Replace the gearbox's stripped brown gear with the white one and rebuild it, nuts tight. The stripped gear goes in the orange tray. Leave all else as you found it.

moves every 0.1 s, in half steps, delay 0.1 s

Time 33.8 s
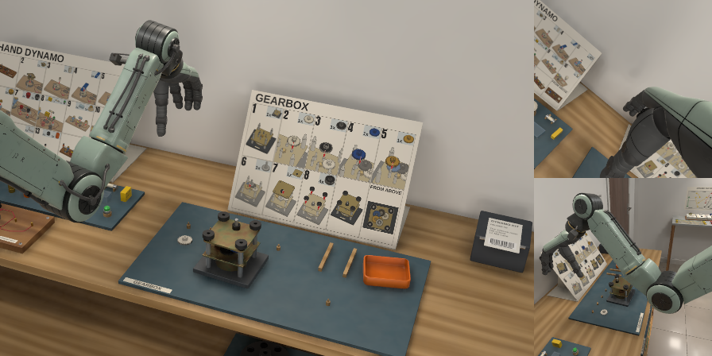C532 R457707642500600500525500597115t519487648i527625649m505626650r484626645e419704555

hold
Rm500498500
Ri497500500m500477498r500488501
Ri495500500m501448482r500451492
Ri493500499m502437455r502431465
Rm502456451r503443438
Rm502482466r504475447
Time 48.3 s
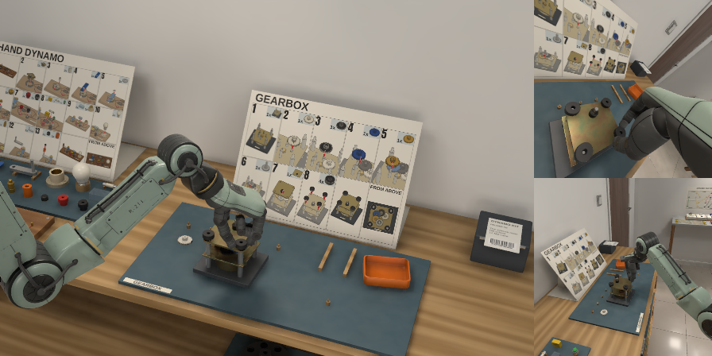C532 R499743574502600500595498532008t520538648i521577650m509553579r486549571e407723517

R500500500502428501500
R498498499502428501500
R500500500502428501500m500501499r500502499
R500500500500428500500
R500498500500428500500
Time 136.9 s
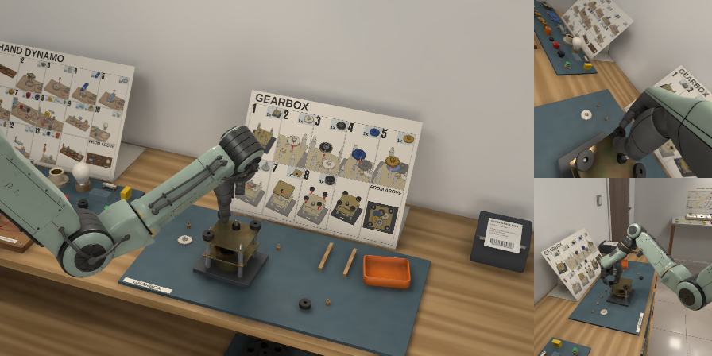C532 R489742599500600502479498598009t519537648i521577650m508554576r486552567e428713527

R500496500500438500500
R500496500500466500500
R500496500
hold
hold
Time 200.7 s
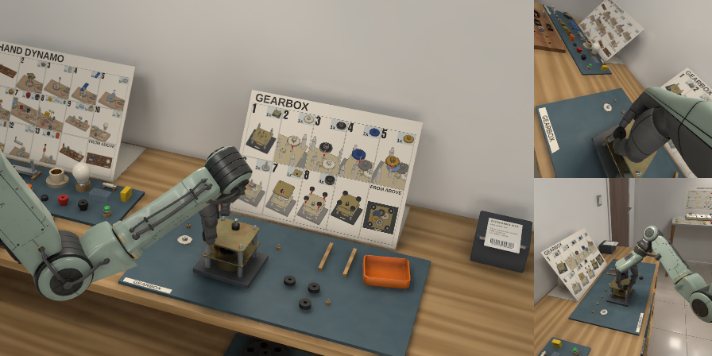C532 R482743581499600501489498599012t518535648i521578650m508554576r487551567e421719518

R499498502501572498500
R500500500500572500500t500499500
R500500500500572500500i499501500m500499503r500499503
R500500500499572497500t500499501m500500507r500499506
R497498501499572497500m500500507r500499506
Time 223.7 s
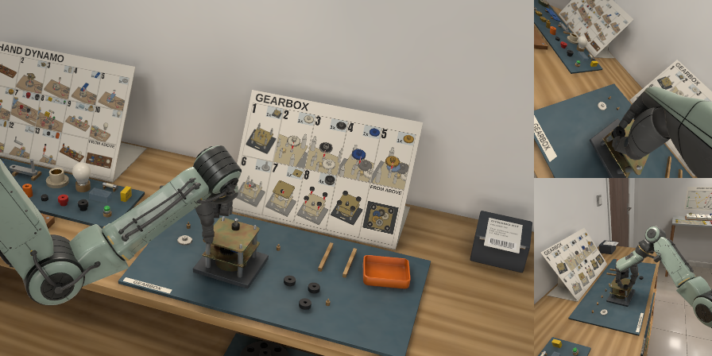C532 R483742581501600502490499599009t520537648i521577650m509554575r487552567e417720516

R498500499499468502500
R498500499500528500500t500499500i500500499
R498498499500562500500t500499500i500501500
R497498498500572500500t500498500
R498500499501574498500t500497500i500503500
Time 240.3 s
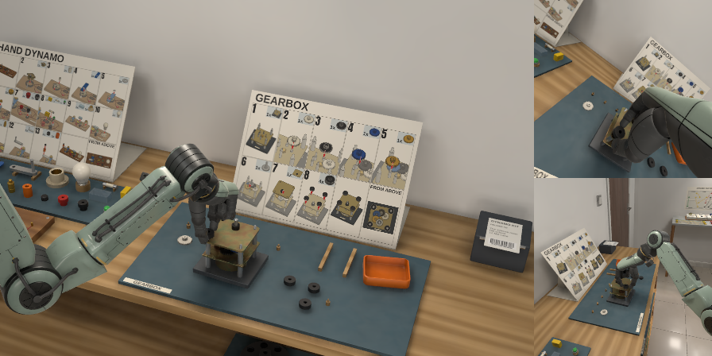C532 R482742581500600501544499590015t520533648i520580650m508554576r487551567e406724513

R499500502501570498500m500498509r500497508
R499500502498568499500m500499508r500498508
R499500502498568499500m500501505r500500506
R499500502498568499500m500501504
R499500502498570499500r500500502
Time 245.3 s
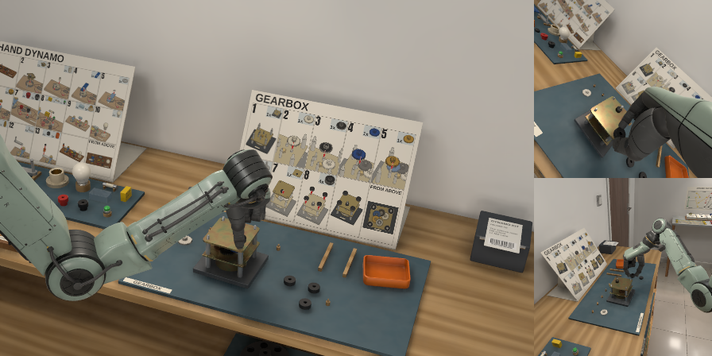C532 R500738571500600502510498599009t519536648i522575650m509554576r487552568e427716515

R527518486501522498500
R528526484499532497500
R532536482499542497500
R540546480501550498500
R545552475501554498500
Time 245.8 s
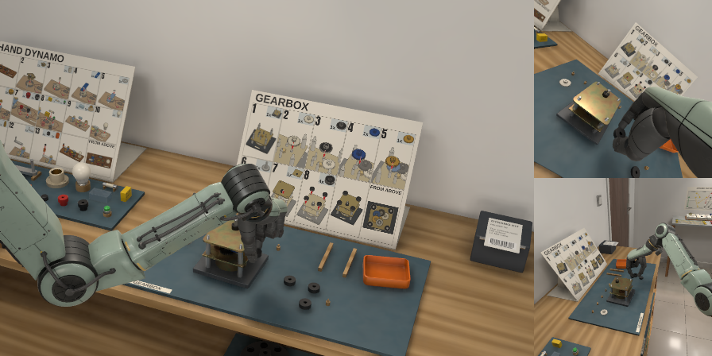C532 R508744567501600502538498592009t519536648i522575650m509554576r487552568e424718513

R548554475499554497500
R540548480499548497500
R530538485499540497500
R518536490499526497500
R510536494499512497500
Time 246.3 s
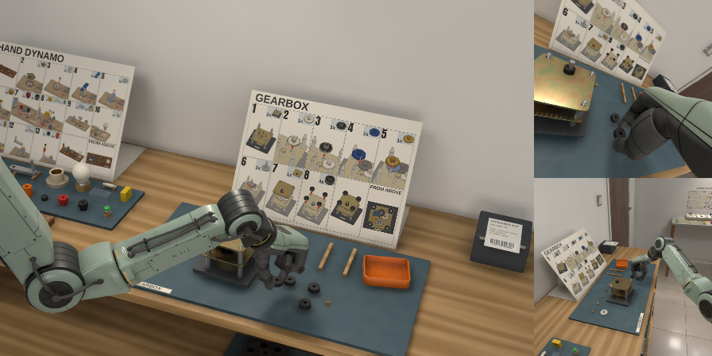C532 R520757561502600501576498565009t519536648i522575650m509554576r487552568e419720512

R504532498
R501522498
R500514500
Rt503514497
hold
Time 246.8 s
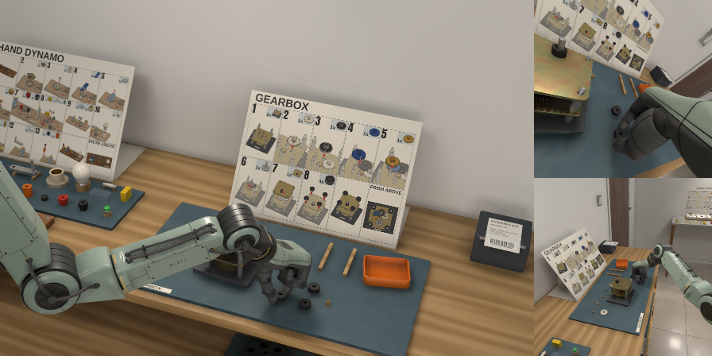C532 R521765560503600501579497561009t519536648i522575650m509554576r487552568e418721511

hold
Rt502513496i501486495
Rt501506498i500493498
Rt499500500i501500500
Rt499500500i501501500
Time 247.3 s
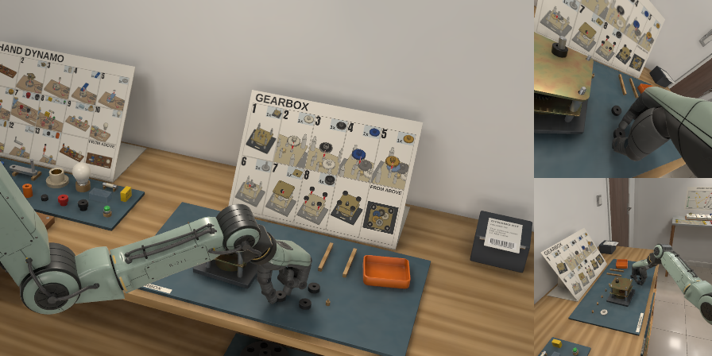C532 R521765560503600501579497561010t519535649i521575650m509554576r487552568e417721511

Rt501500500i500501500
Rt501500500i500501500
Rt501499500i500501500
Rt500496500i500504500
hold
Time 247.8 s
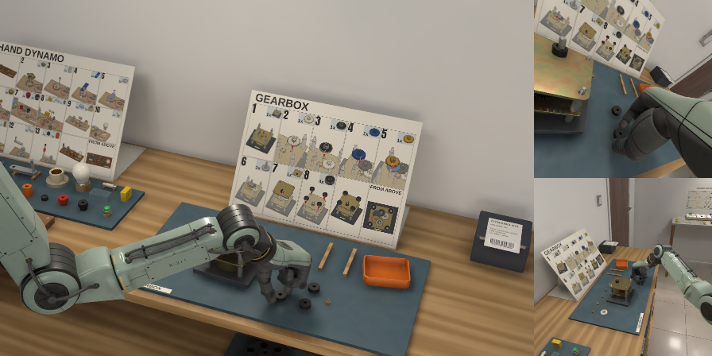C532 R521765560503600501579497561013t520533649i521577650m509554576r487552568e417721511

Rt500498500i499503500m500499504r500499503
Rm500499507r500497507
Rm499500507r500497508
Rm499500507r500499507
R500494500m500500503r500500505
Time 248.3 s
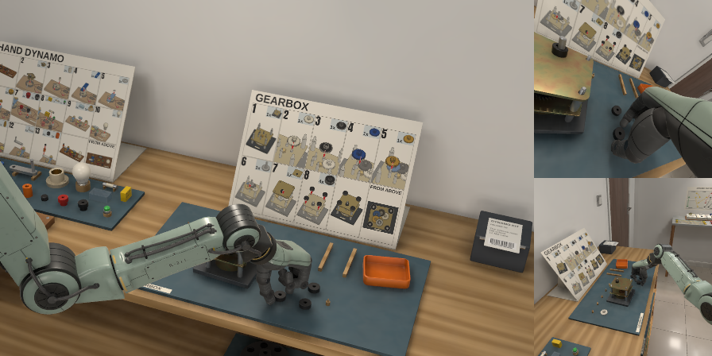C532 R521765560503600501579497561018t519530649i521581650m508553582r487549574e417721511

R500484500m500500503
R495470504500496500500m500500503
R487458513499492502500
R473448526499484502500m500500502
R457438542499474502500m500500502
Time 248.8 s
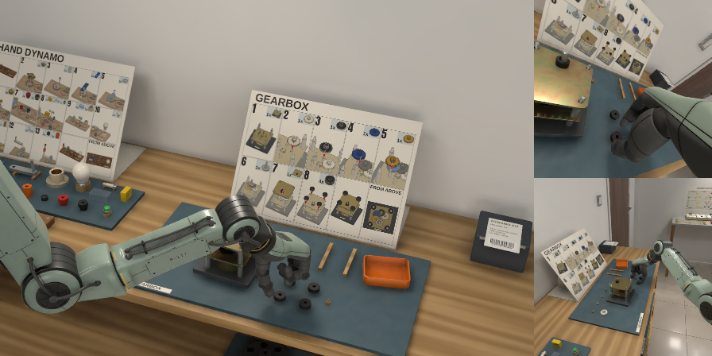C532 R520759561503600501577498564018t519530649i521581650m508553588r487549579e418720512

R448432553499468502500
R443428557499466502500
R440438558500466504500
R440452558500466504500
R447466554499470502500
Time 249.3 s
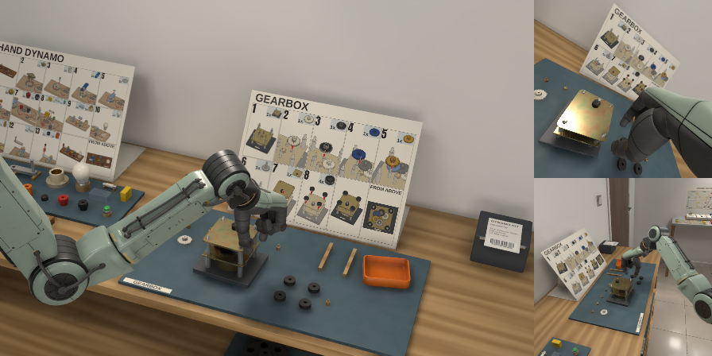C532 R506741575502600500556499583017t519530649i521581650m508553590r487549579e420719516

R453478549499476502500
R463492534500482504500
R479506520501490503500
R491516511
R496520502
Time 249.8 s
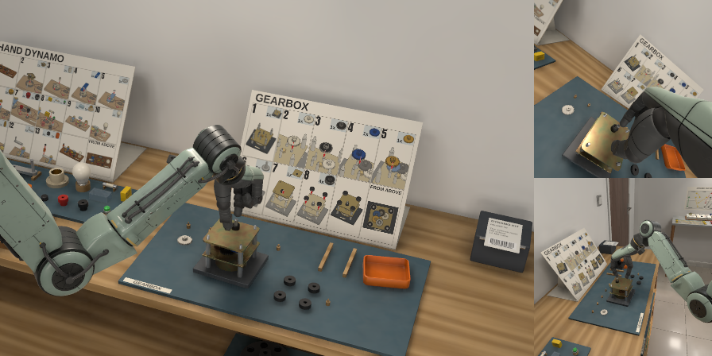C532 R495736586501600500538500592017t519530649i521581650m508553590r487549579e420718520

R498516499
Ri499501500
hold
hold
hold
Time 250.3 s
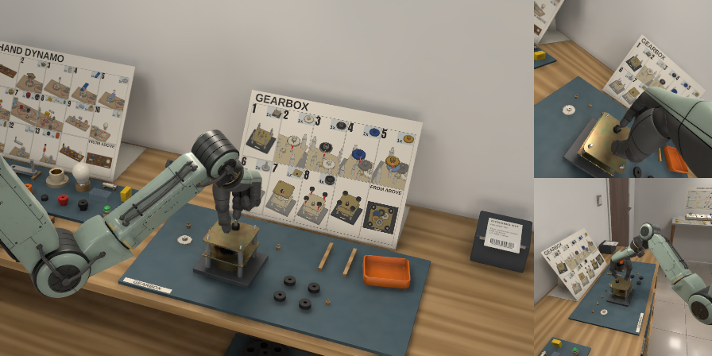C532 R494738587501600501538499593017t519530649i520581650m508553590r487549579e419719520

Rt500499500i500504501m500500501
Rt500489502i500515503m499501515
Rt500473502i503526503m498516540
Rt500464499i506534500m497551554
Rt500469497i506528497m499563541
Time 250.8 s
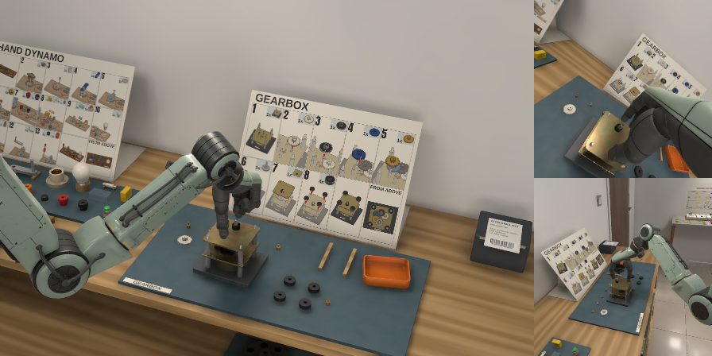C532 R494739586500600500538500593051t519511651i522602653m506561622r487549579e419719520

Ri508517497m502549517
Rm503527501
Rm502512499
hold
Rt500503501m501500500
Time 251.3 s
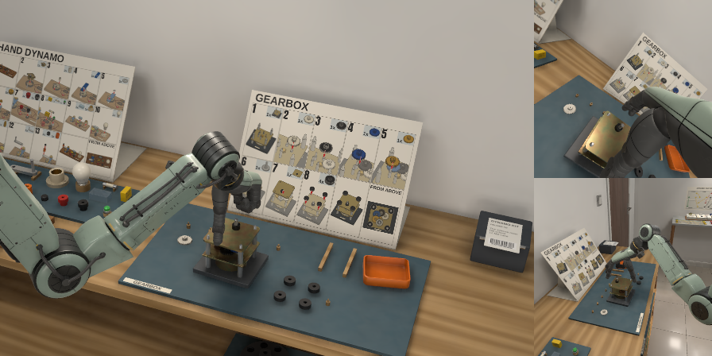C532 R494739586500600500538500593115t519487647i531625649m508625650r487549579e419719520

R499506502t500505501i500496501m500495500
R497514501i500495501
R497522501499500502500t500503501i500499500m499500500
R498530499t500507501i500498500m500499500r500500499
R500528500t500501500i500499500r500500501
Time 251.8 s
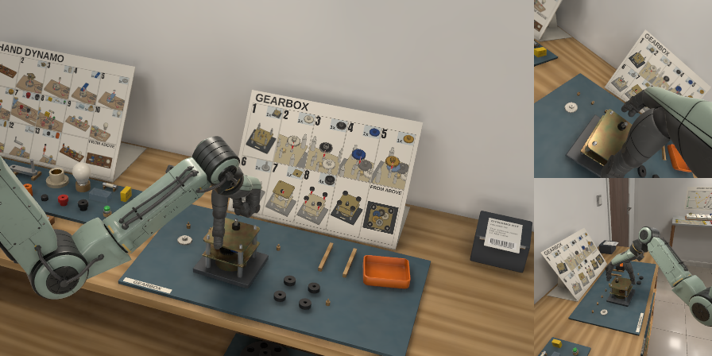C532 R494743587500600499538501593110t519492649i531621650m508622650r487549579e418719519

R500522500t500503501m500498500r500499500
R500514500t500496499m500499500r500500501
hold
hold
Rt500501500i500499500m500498500
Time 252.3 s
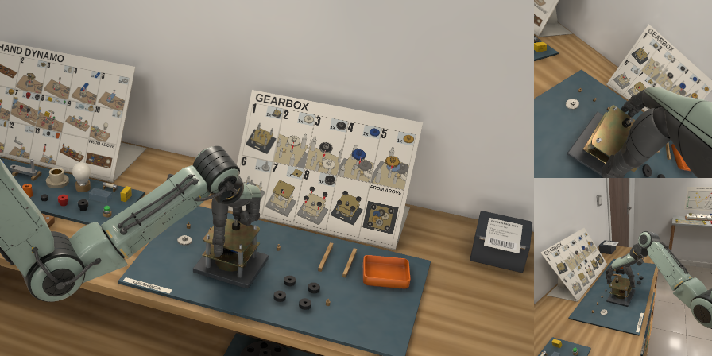C532 R494747587500600500538501593108t519493649i531620650m508620650r487549580e417720519

Rt500505500i500496500m500495500
Rt500508500i500492500m500492500
Rt500504500i500491500m500495500
Rt500504500i500497500m500495500
Rt500503500i500501500m500499500
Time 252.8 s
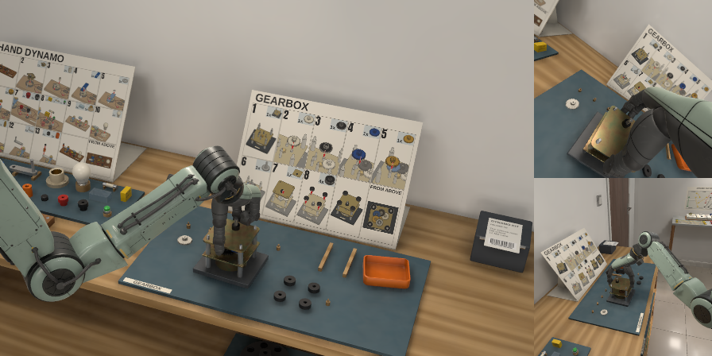C532 R494747587500600499538501593093t520499649i531612650m508612650r487549580e417720519

Rt500511501i500498500m500496500r500500497
Rt501518501i499493501m500493500r500500496
R500498500t501518501i499492501m500492500
R500494500t501518501i499491501m500490500r500500497
R500488500t500518500r500500497
R500482500m500490499r500500497
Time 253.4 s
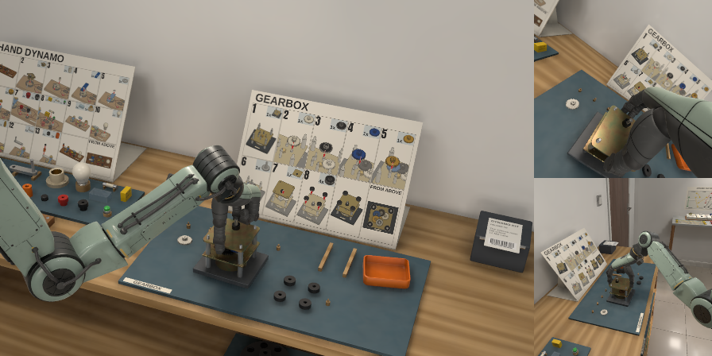C532 R494747587499600499538501593090t520502649i531612650m508612650r487549575e417720519

R500478500r500500497
R500476500r500501497
R500476500
R500476500r500501497
R500478500
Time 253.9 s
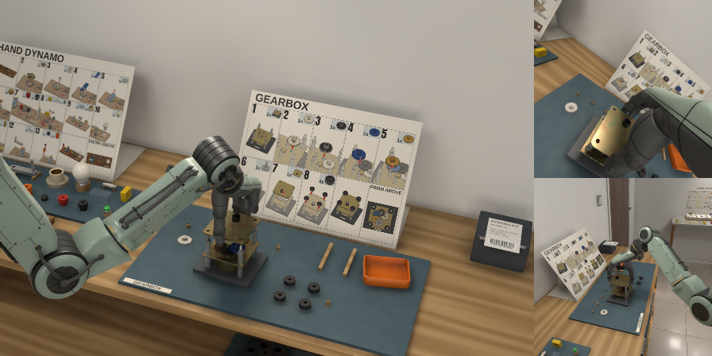C532 R494741586500600500538501593090t520502649i530612650m508612650r487550571e418719519

R500482500
R500486500r499501498
hold
hold
R500496500
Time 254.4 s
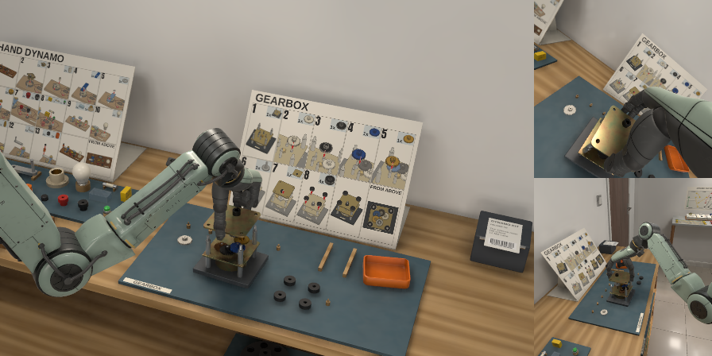C532 R494738587500600500538501592090t520502649i530612650m508612650r486551567e420719520

R505496496
R515496490
R534496478
R552498468
R567508458502500501500
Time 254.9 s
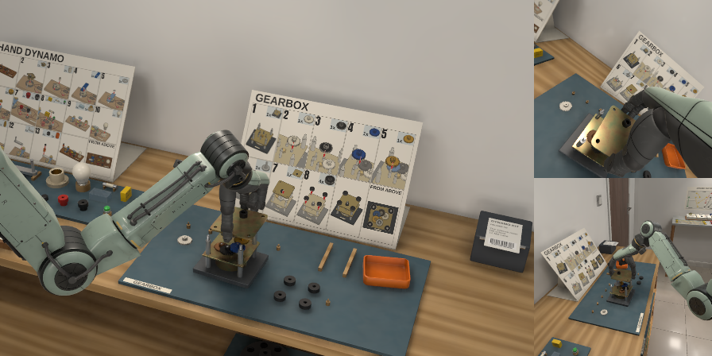C532 R499737583500600499538501593090t520502649i530612650m508612650r486551567e422718520

R575518452501500503500
R574532453
R569546457
R564560459500500500500
R560566461
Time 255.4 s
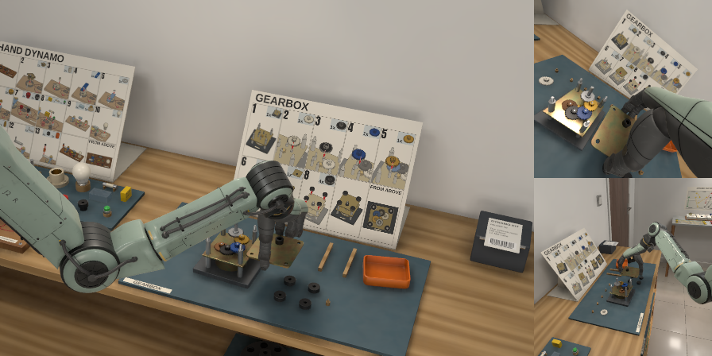C532 R519747571497600500538501593090t520502649i530612650m508612650r486551567e434713517

R552560468
R538550476500500500500
R522540487
R508530495
R500522500
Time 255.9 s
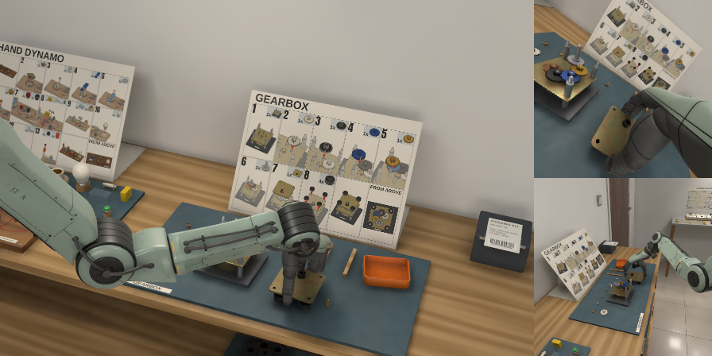C532 R530762564496600500537501593090t520502649i530612650m508612650r486551567e442708514

R497514501
R498506499
R500500500
hold
hold
hold
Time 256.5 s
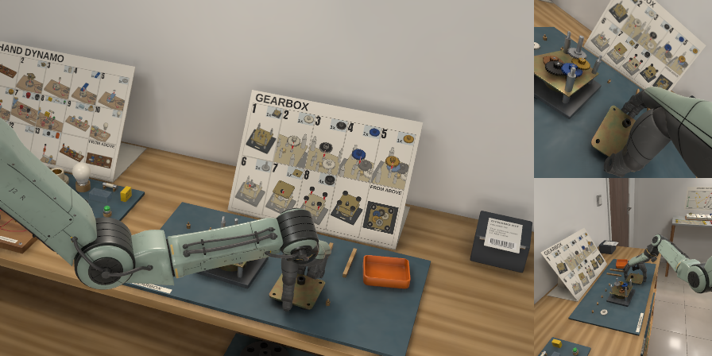C532 R530765564497600500538501593090t520502649i530612650m508612650r486551567e441708514

hold
Rt500509500i500496500m500495500
Rt501500500i500499500m500499500
Rt500499500i500501500m500501500
Ri500501500m500501500
Ri500501500m500501500
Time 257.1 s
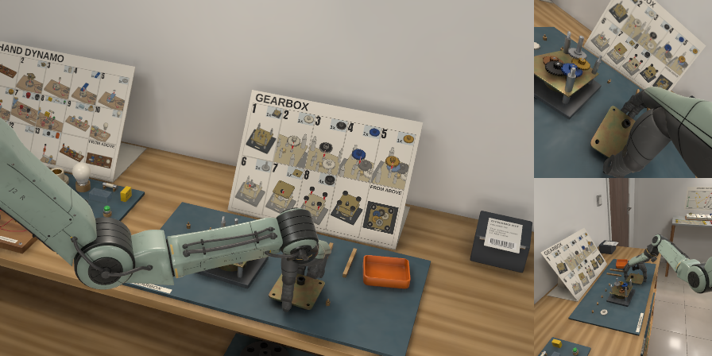C532 R530765564497600500538501593094t520499648i531613650m508613650r486551567e441708514

R500500500t500500501i500502500m500502500
Rt500496500i500505500m500505500r500500501
Rt500492500i500507500m500507500r500498506
Rr501499506
Rt500497500i500501500r501499507
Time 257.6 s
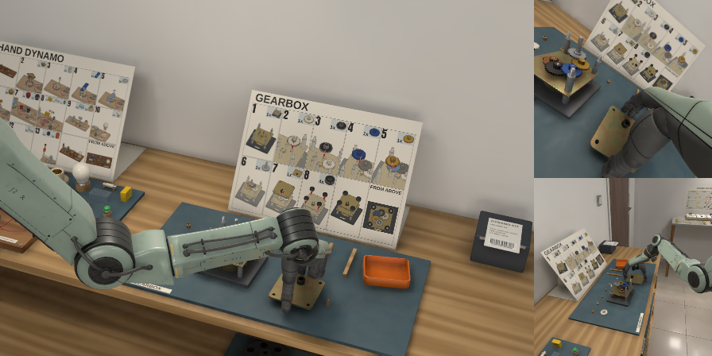C532 R530765564497600500538501593108t520493649i531620650m508619650r486550571e441708514

Rr500499506
Rr500499505
R498496499r500499503
R498490499i500501500r500500502
R500482500
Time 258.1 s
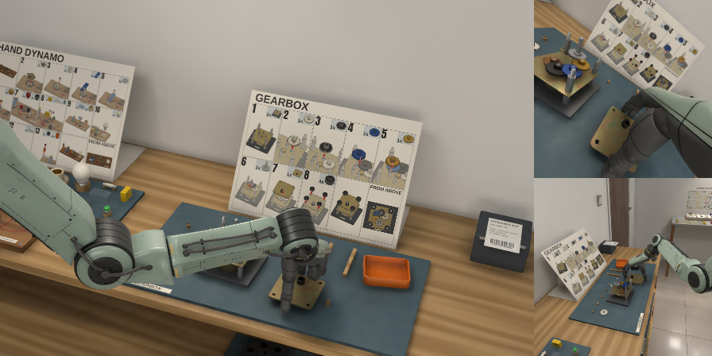C532 R530764564497600500538501593109t520492649i531620650m508620650r487548579e441708514

R500470500
R500468500
R500478500
R500488500
R500494500
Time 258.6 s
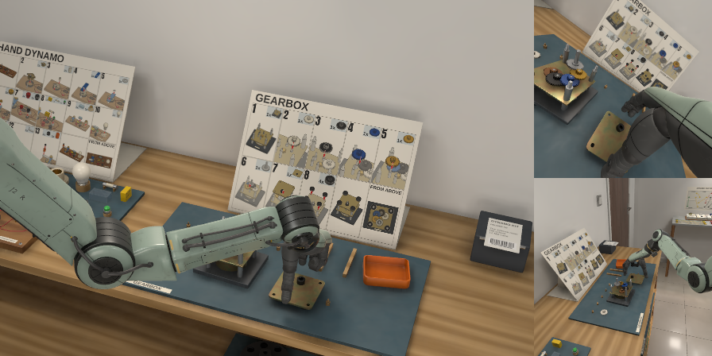C532 R530757564497600500538501593109t520492649i531621650m508620650r486548580e441708514

hold
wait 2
Ri498500500m500493500
Rt500498499i495502499m498467492
Rt500496499i492504499m498441467
Rt500496499i492504499m500446450
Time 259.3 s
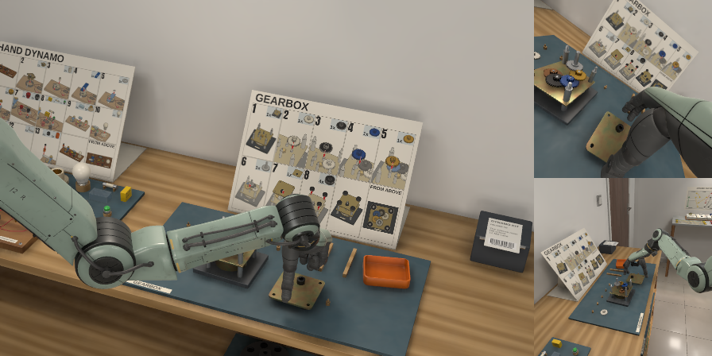C532 R530757564497600500538501593098t520491649i527622650m508595645r486548580e442708514

Rt500497499i497503499m497471454
Ri497505498m500489473
Ri497502499
Rm501499496
Ri497502499m501500498
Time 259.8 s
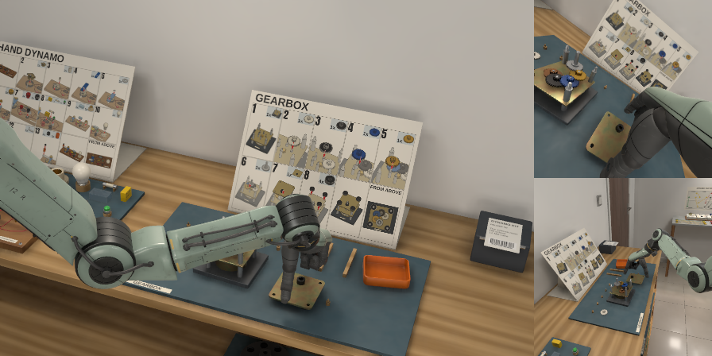C532 R530757564497600500538501593082t520487647i521624649m507553591r486548580e442708514

hold
Rt500507501i500498500
R499498502t500510501i500495501
R496498502t500512501i500493501
R491496507t500511500i500491501
R488492509501502498500t500511500i500490500
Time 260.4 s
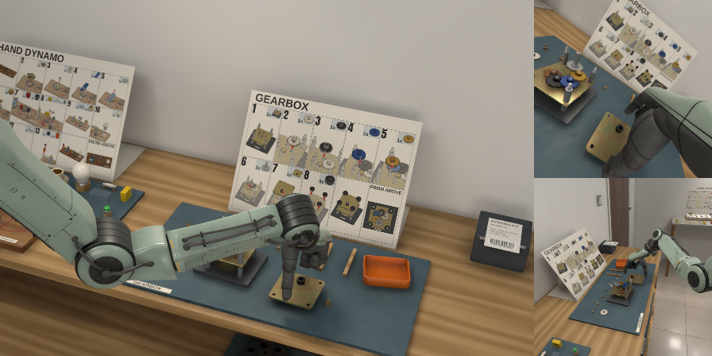C532 R529757564497600500538501593070t520497649i520620649m508553590r486548580e441708514

R486488512t500510500i500490500
R482486515t500509496i500490500
R478484517t500510489i499490496
R474482520503500499500t502510483i500490490
R471478525504502498500t501506487i501491485
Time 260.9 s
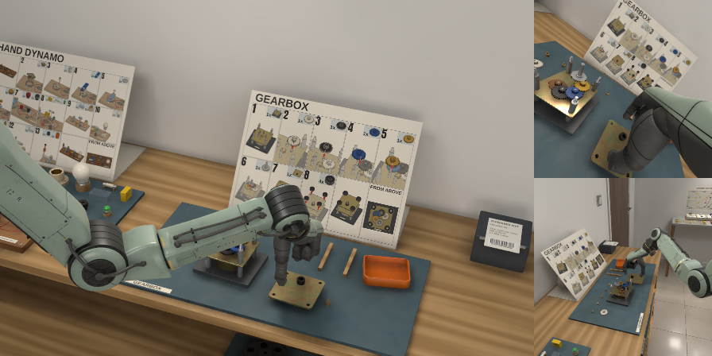C532 R525754568498600500538501592043t520515644i520602649m508553590r486548580e438710515

R466476526t501506491i502491485
R464474530503502499500t501507496i502491491
R463472531503502499500t501510498i502491497
R461472530503502499500t500509499i501490499
R464472530502502497500t500505500i501495500
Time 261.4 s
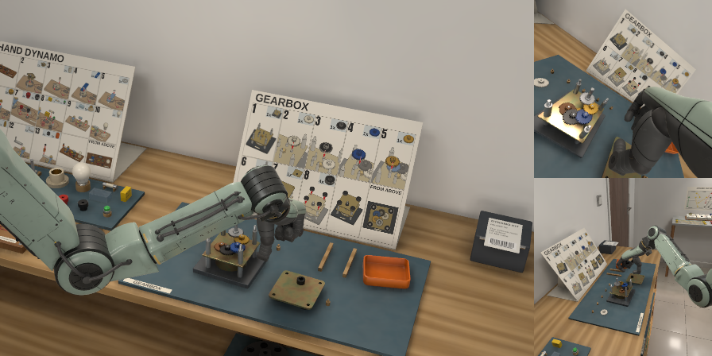C532 R516747576500600503540497592022t522528629i522585631m508553590r486548580e431714517

R465476528t500501500i500495500
R469476526503500499500i500497500
R472482523t500501500
R476486521503500499500t500503500
R480490518t500502499i500497499m500500499
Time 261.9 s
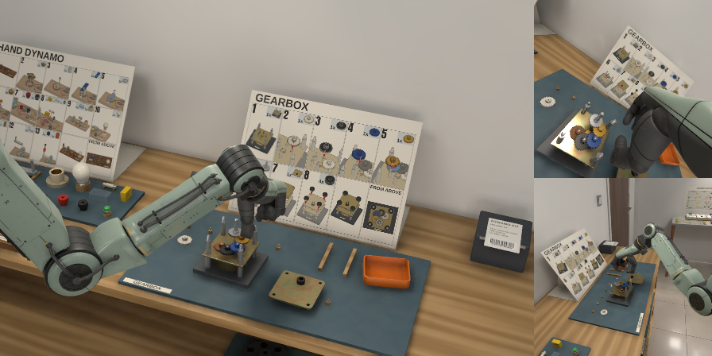C532 R507740583502600505541495591013t522533629i523578630m508553590r486548580e425717519

R482496515t500501500i500499500m499500500
R482500515500502500500t500501500i500499500m499500500
R482504515i500501500m500500501
R480506514503500499500i500501500
R480506514
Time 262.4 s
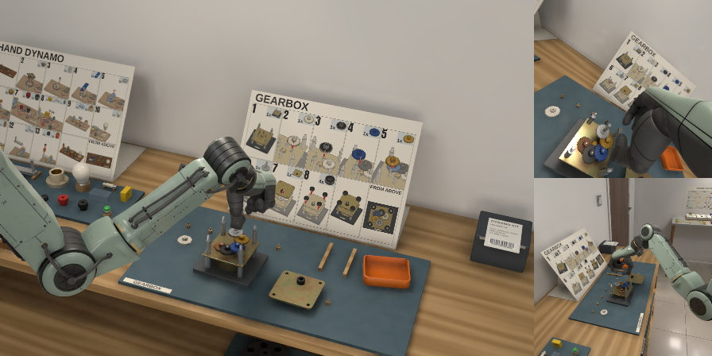C532 R502739588502600506542494591010t522535629i524576630m507552589r486548580e422718520

R483506513501500498500
R487506511
R490504508
hold
R499500502
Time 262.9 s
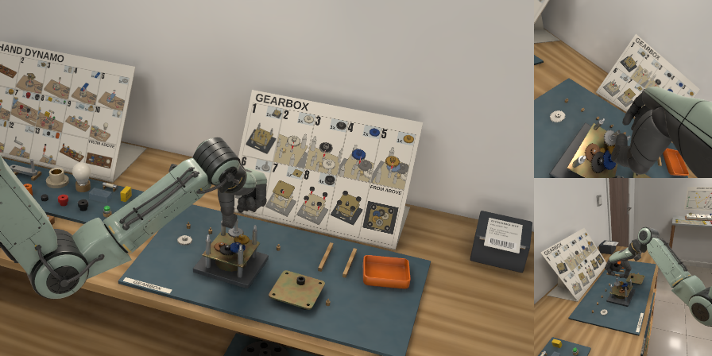C532 R497741591503600507542492591010t522536629i524577630m508552590r486548580e418719520

hold
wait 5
R500506500t500503500i500497500
R500512500t500502499i500498499m500500499r500500499
R498518499t500501500i500499500r500500501
R498522499t500499500r500500501
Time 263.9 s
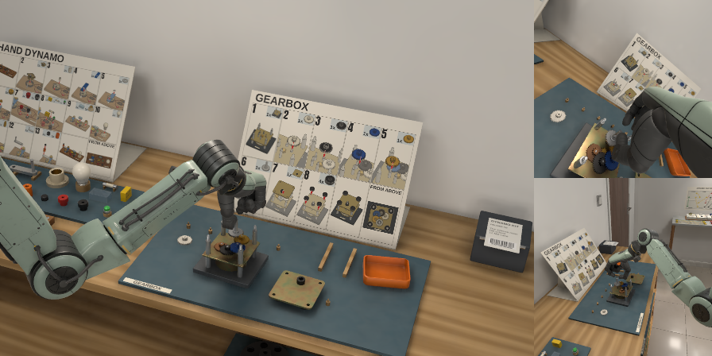C532 R497742591503600507542492591007t522538628i524575630m508552589r486549579e418719519

R500518500t500501500i500498500m500500499r500500499
R500512500t500501500i500499500m500500501r500500499
R500508500i500498500m500500501
Ri500500501r500500501
Ri500499500
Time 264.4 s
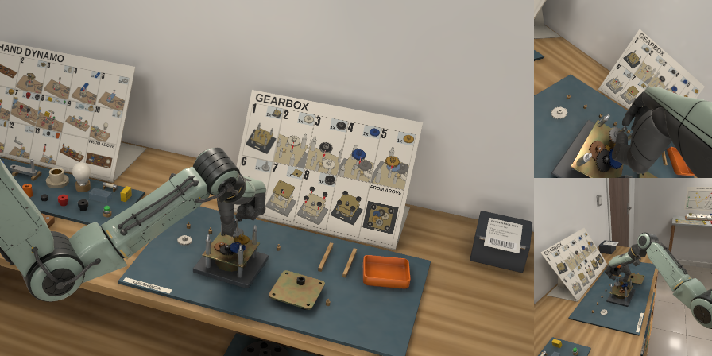C532 R497746591503600507542492591006t522538628i524574630m508552589r486548579e416720519

Rt500503499i500497499m500500497r500500498
Rt500502500i500497500m500501500r501500500
Rt500504500i501495500m500500501r500500501
Rr500500501
Rt500503500i501495500
Rt500503500i500495500
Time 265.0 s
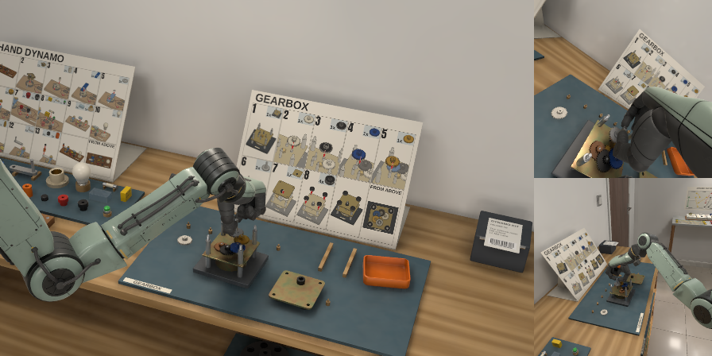C532 R497746591503600507542492591000t522542628i525569630m508552589r487548580e416720519

Rt500503500i500498500
Rt500500499i500499499
Rt501502498i501497498m500500497r500500498
Rt501504497i501495497m500500496r500500496
Rm500500496
